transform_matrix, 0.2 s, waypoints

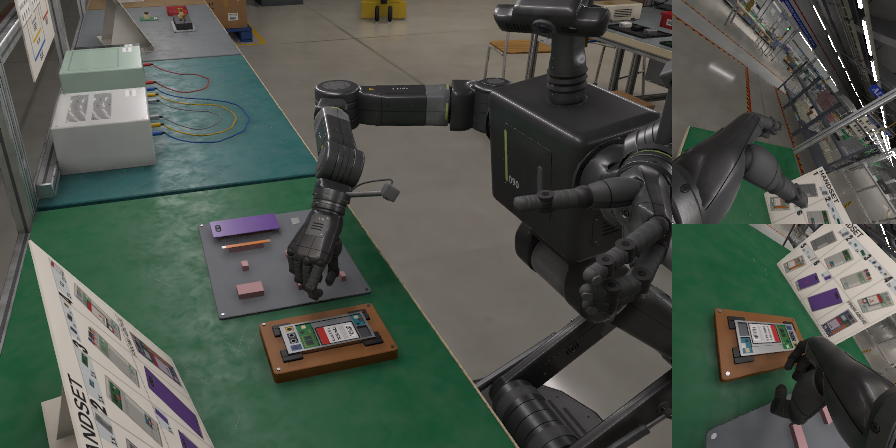R 509 38 37, 0 2 -100, 68 74 1, 13, tips 17 27 107, 18 67 107, 6 43 74, -10 40 66, -22 39 60. L 417 495 381, 99 -6 -15, -4 -99 11, 96, tips 15 12 123, 21 -106 124, 4 -106 125, -13 -107 122, -28 -104 102. Base. Camera 752 903 665, -26 -84 -48, -96 30 0
right matrix: -0.737 0.676 -0.004 0.509 0.676 0.736 0.023 0.038 0.019 0.014 -1.000 0.037; gripper: 0.013; thumb: 0.017 0.027 0.107; index: 0.018 0.067 0.107; middle: 0.006 0.043 0.074; ring: -0.010 0.040 0.066; little: -0.022 0.039 0.060
left matrix: 0.152 -0.040 0.988 0.417 0.105 -0.993 -0.056 0.495 0.983 0.112 -0.147 0.381; gripper: 0.096; thumb: 0.015 0.012 0.123; index: 0.021 -0.106 0.124; middle: 0.004 -0.106 0.125; ring: -0.013 -0.107 0.122; little: -0.028 -0.104 0.102
base: 0.000 0.000 0.000

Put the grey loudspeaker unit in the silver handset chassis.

right matrix: -0.600 0.800 -0.006 0.504 0.800 0.600 0.021 0.021 0.020 0.008 -1.000 0.037; gripper: 0.014; thumb: 0.017 0.026 0.106; index: 0.017 0.068 0.107; middle: 0.006 0.044 0.074; little: -0.021 0.039 0.060
left matrix: 0.153 -0.040 0.987 0.417 0.104 -0.993 -0.056 0.495 0.983 0.111 -0.147 0.381
